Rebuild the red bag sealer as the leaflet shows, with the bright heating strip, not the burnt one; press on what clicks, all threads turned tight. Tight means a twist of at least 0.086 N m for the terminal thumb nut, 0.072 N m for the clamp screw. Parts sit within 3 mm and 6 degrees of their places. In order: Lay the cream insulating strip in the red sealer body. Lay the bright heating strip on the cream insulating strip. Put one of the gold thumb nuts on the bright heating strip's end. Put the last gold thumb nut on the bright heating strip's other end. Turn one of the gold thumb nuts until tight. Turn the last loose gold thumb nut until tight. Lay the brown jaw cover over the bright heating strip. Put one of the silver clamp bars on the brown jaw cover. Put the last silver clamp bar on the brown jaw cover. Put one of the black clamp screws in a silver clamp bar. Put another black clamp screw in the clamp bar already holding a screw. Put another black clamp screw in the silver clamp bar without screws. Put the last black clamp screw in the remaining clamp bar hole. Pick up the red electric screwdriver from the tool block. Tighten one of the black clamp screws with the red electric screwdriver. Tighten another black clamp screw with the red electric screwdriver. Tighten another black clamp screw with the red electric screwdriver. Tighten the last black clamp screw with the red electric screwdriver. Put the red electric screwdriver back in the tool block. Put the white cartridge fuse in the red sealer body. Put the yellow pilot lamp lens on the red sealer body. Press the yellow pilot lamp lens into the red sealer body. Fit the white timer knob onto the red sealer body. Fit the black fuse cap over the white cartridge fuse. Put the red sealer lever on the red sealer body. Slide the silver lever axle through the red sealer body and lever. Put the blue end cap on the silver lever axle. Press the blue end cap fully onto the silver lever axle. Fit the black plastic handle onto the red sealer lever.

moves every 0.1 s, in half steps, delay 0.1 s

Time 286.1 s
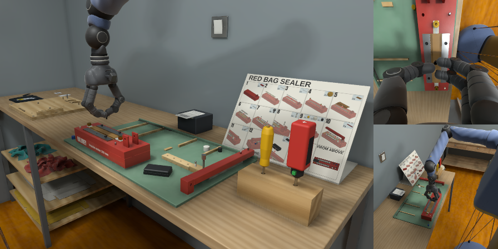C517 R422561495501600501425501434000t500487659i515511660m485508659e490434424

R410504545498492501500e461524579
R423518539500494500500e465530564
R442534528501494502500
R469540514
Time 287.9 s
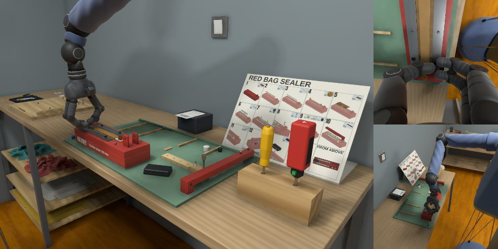C517 R406574504505600508429509431000t500487660i515511660m485508659e481446438

hold
hold
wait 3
R497500499
R497502499
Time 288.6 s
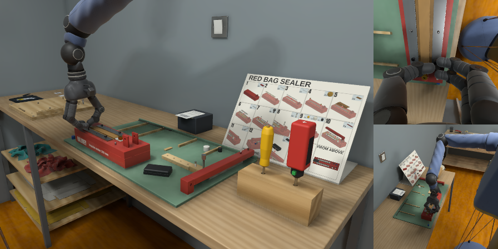C517 R406574503505600508429509430000t500487660i515511660m485508659e481446438

R496502502
R496502502
R496502502
R497502499
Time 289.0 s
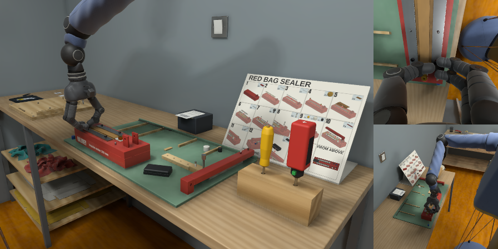C517 R406575504505600508429509431000t500487660i515511660m485508659e481447438

R497502499
R498502501t500503498i500498499
hold
hold
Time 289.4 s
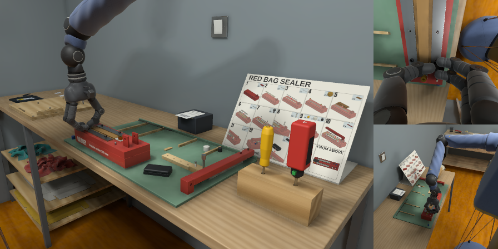C517 R406576503505600508429509431000t500488659i515511660m485508659e481447438

Rt500501499i500499499
Rt500499500i500499500
Rt500498500i500501500m500502500
Rt500496500i500503500m500503500
Rt500495500i500505500m500505500
Rt500494500i500508500m500508500
Ri500506500m500507501
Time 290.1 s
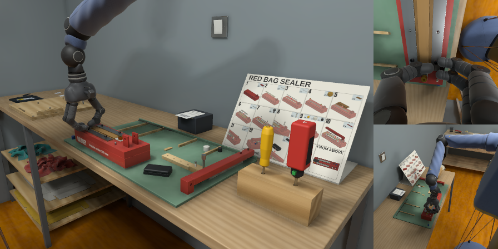C517 R406576504505600508429509431009t500482659i515516660m485513659e481447438

Ri500503500
hold
hold
R496494502
R496490502m500501500
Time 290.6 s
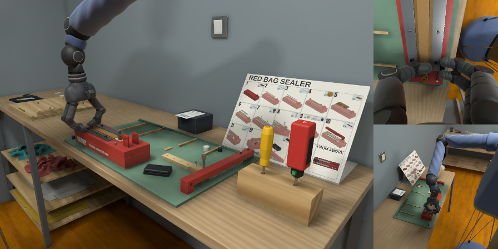C517 R406576503505600508429509431015t500480659i515519660m485518660e481447438

R497484499
R497478499
R498480501
hold
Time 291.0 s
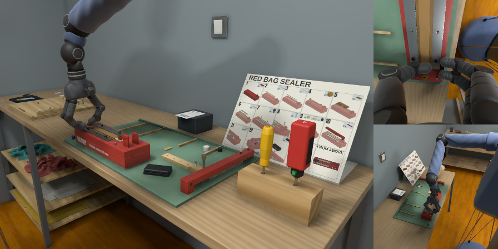C517 R406572503505600508429509430016t500480659i515519660m485518660e481445438

hold
hold
hold
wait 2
R497478499
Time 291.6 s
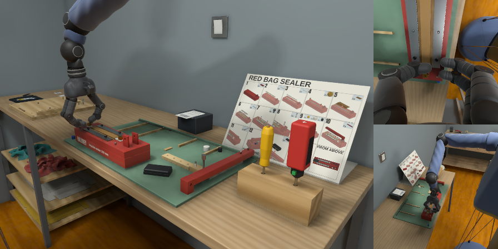C517 R406572504505600508429509430016t500480659i515519660m485518660e481445438

R498462501e504470500
R496470502
hold
hold
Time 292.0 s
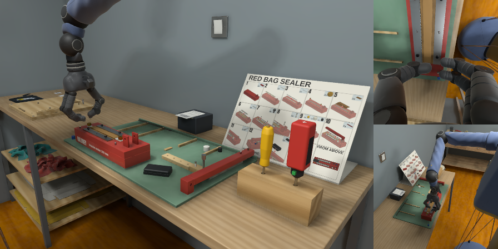C517 R406567504505600508429509430016t500480659i515519660m485518660e482440438

hold
Ri500500501m500500501
Rt500492508i500508508m500508508
Rt500470519i500530519m500530519
Rt500447520i500549519m500549519
Rt500444510i500557510m500557510
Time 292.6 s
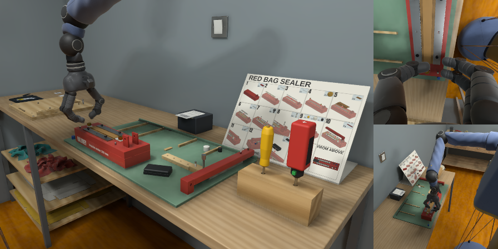C517 R406567503505600508429509430050t500463673i515536674m485536674e482440438

Rt500460500
Rt500477496i500521498m500521498
Rt500489498i500512498m500512498
Rt500494499
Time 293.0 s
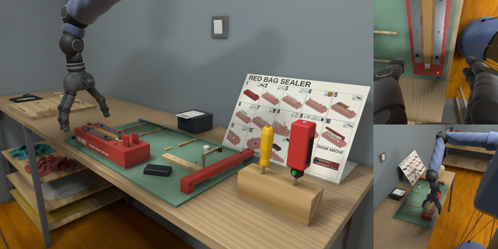C517 R406567503505600508429509430150t500412677i515584679m485584679e482440438

Rt500497499
R505496496t500505500i500494500m500494500
R523492483500506500500t500512500i500488500m500488500
R543486469500514500500
